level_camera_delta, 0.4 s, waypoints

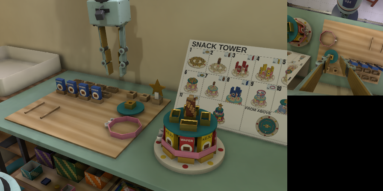R -115 354 926, 2 100 -2, -91 3 42, 42. Camera 551, -2 45 89, 100 4 0

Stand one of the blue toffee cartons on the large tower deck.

R404558594503508503503
